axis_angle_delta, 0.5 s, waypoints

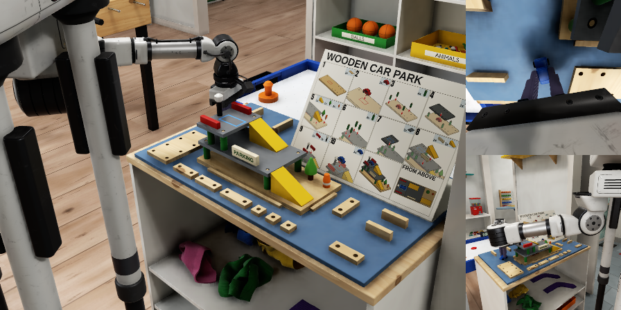R 762 -235 46, 0 0 -100, -93 36 0, 21. Base. Camera -668 -538 757, 85 18 -49, 18 -98 -4

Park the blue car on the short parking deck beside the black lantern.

position: -1.0 -0.2 10.0; rotation: -0.01 0.08 -1.00 4.7; gripper: 0.0
base: 0.0 0.0 0.0
